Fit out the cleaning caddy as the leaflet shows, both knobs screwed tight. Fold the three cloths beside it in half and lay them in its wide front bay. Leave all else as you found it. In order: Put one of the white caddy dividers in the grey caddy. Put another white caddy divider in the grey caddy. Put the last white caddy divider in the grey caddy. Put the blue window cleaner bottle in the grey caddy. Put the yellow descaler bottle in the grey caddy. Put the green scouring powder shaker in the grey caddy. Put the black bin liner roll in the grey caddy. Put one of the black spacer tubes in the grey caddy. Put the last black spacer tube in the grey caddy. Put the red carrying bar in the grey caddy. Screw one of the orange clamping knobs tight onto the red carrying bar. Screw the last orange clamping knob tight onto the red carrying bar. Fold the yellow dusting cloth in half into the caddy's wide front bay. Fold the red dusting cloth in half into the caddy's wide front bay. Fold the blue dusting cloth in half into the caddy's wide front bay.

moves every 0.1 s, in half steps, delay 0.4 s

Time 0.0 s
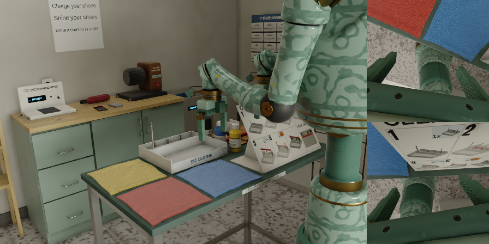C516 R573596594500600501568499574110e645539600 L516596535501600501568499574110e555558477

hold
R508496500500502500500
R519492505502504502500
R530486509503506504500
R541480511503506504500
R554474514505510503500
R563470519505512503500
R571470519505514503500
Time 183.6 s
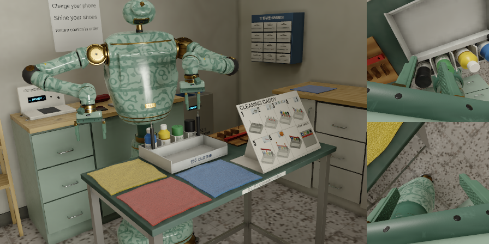C516 R380628636502599483400500492110e313552663 L503600646500600500400500497040e551557695

L573512555502528500500e526512585
L574514557502528500500
L568514560500528498500
L566516561500526498500
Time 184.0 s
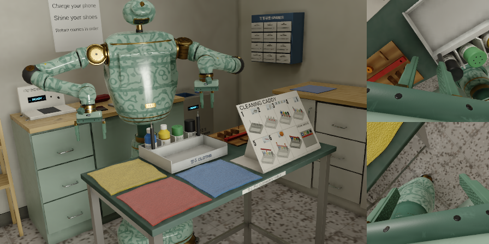C516 R380628636502599483400500492110e313552663 L519601655500600500402500519035e561558711

L564516561502526500500
L566516561502528500500
L567516563502528500500
L567516563500528500500
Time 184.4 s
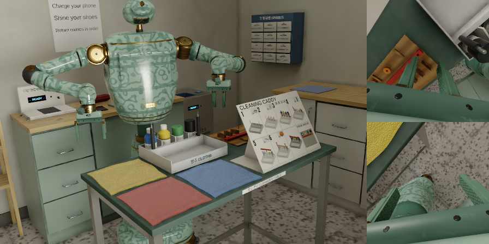C516 R380628636502599483400500492110e313552663 L535604667500600499408500539035e566559729

L562516560500526500500
L562514558500526498500
L554512551500524498500
L549512546502522500500
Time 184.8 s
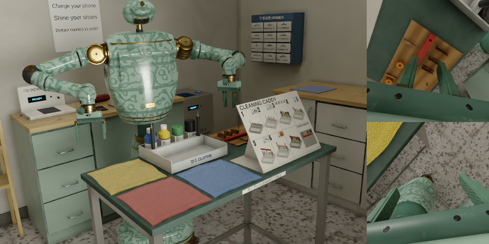C516 R380628636502599483400500492110e313552663 L549608680500600500417500556035e569554747

L542512539502518500500
L535512534500516500500
L528514527500514500500
L522518522500512500500
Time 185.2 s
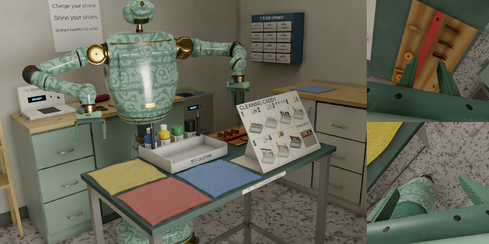C516 R380628636501599483400500492110e313552663 L561611691500600500429500570035e569542761

L515526515
L512532510500502500500
L507538505
L503542504
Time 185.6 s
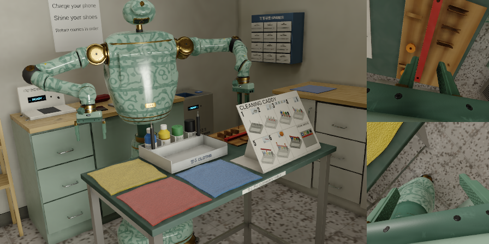C516 R380628636501599483400500492110e313552663 L569614697500600500437500578035e568535766

L500540502
L500532500
L498522500
L498514500
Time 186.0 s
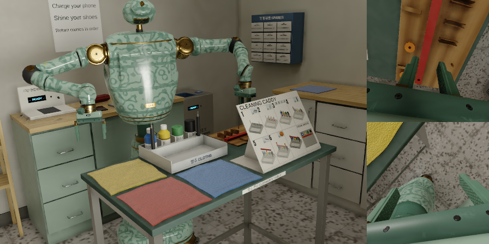C516 R380628636501599483400500492110e313552663 L571621699500600500439500579035e568536766

L500508500
hold
hold
hold
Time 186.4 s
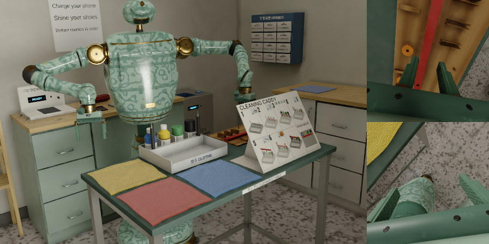C516 R380628636501599483400500492110e313552663 L571627700500600500439500579035e568540764

L500510500500500500497
L502524502
L502536502
L504544499
L504544499
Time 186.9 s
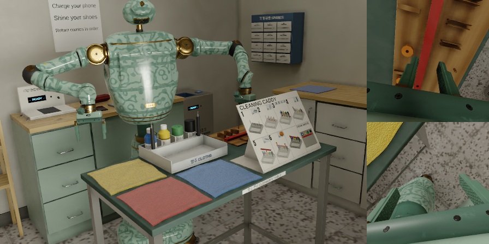C516 R380628636501599483400500492110e313552663 L571628699500600500439500579035e568541764

L504542499
L502534500
L502528500
L502520502
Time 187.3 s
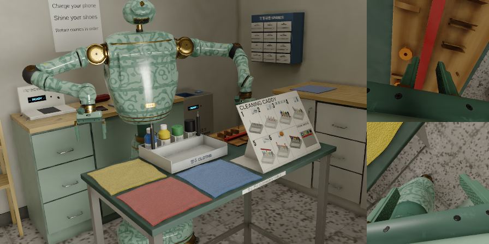C516 R380628636501599483400500492110e313552663 L571635699500600500439500579032e568545763

L500514502
hold
L500502500
hold
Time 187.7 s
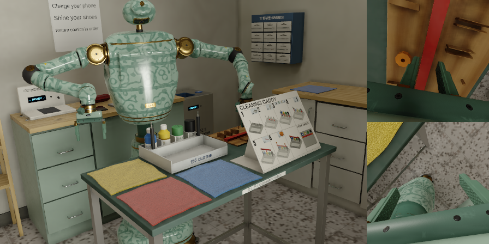C516 R380628636501599483400500492110e313552663 L572643699500600500439500579032e568550761

hold
hold
L500504500
L500508500
L500512500
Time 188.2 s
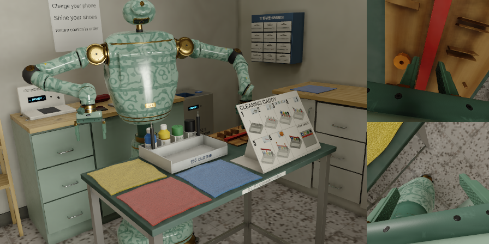C516 R380628636501599483400500492110e313552663 L572645699500600500439500579032e567552761

L500512500
L500510500
L500510500500500498500
L500510500
L500510500
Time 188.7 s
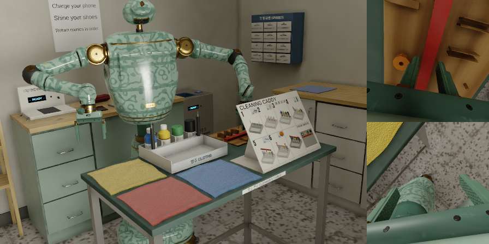C516 R380628636501599483400500492110e313552663 L572647699500600500439500579032e567553760

L500508500
hold
hold
hold
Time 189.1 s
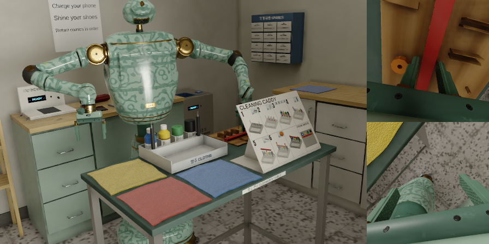C516 R380628636501599483400500492110e313552663 L572649699501600500439500579032e567555760

L500500500500500500468
hold
hold
hold
hold
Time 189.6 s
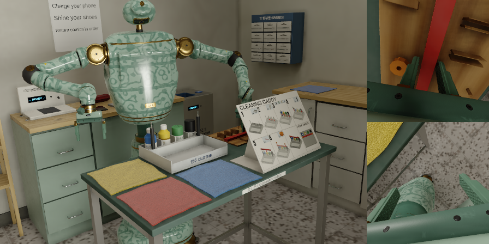C516 R380628636501599483400500492110e313552663 L572650699501600500439500579032e567555760

hold
L500484502
L500468502
L500450500
L498438500
L498424500
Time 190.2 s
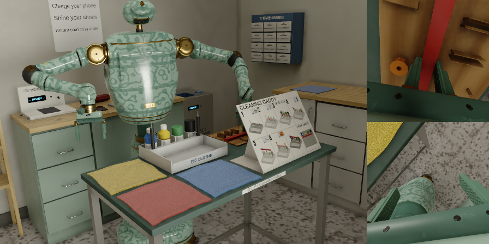C516 R380628636501599483400500492110e313552663 L572650699501600500439500579023e567555760

L500414500
L500408500
L500408502500500502500
L500412502
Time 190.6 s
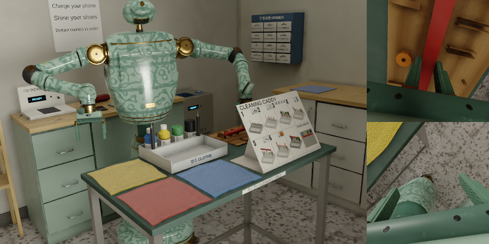C516 R380628636501599483400500492110e313552663 L572641699501600500439501579023e568549762

L498418500
L498430498
L498438498
L493446495
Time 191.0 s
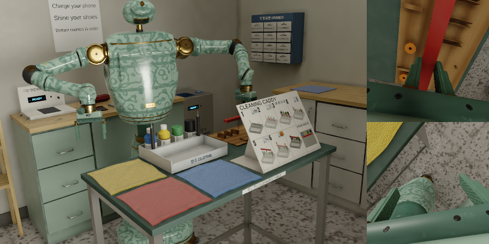C516 R380628636501599483400500492110e313552663 L572623699501600500439501579023e568537765

L486454492
L479462488
L475470484
L468480482
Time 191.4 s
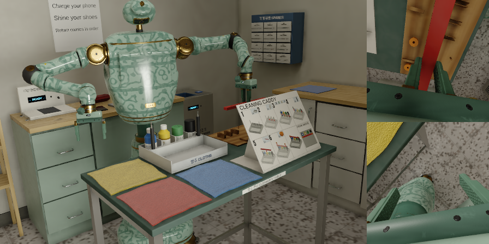C516 R380628636501599483400500492110e313552663 L572607699500600500439500579023e567529768

L461486479
L452492470
L440496462
L429500456
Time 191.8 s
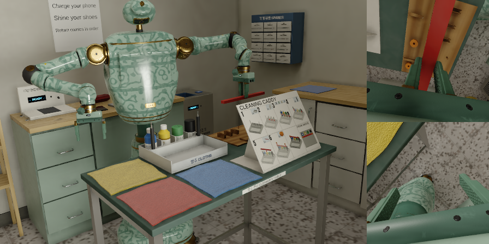C516 R380628636501599483400500492110e313552663 L568599697500600500439500579023e567529768

L424500455
L420500452
L417500450
L419500450
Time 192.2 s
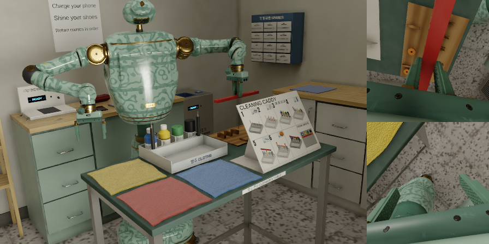C516 R380628636501599483400500492110e313552663 L558597691500600500439500579023e569539762

L419498450498502502500
L417498450
L418498452
L420498452
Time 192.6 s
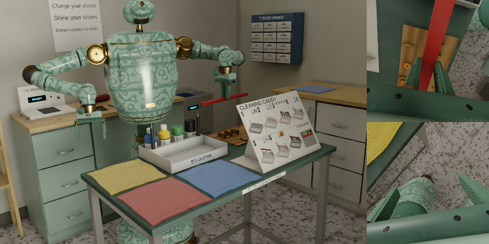C516 R380628636501599483400500492110e313552663 L541597681501600500439500579023e569554747

L420498452
L418498452e465512409
L418498452e457512410
L418500452
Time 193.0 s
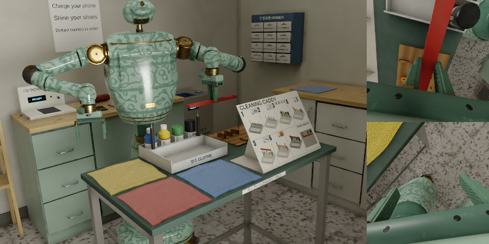C516 R380628636501599483400500492110e313552663 L524597671500600500440500580023e566560728

L422498452
L429498458
L436498463e453504444
L443498466
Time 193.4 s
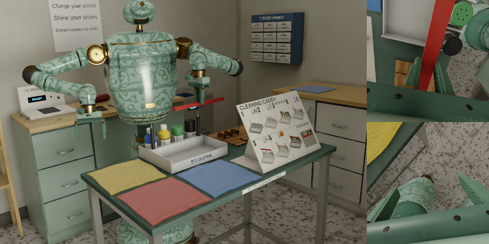C516 R380628636501599483400500492110e313552663 L507597661500600501440500580023e558562708

L447498469
L456500474498502500500
L466504480
L475506486
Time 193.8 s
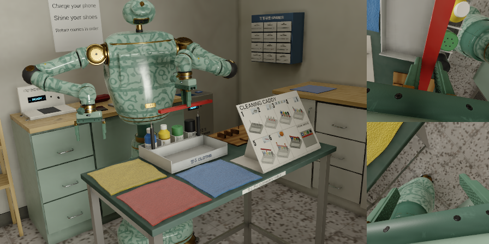C516 R380628636501599483400500492110e313552663 L492597652500600501440500580023e548561693

L484510491
L491516496e488522500
L496520499
L500518500
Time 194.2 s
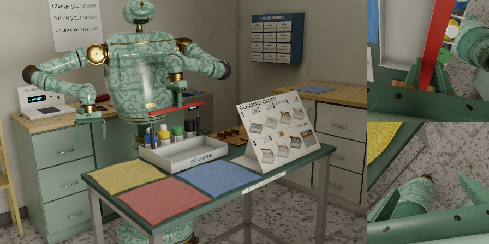C516 R380628636501599483400500492110e313552663 L482597647500600500440500580023e540561685

L500512502
L500508502
hold
hold
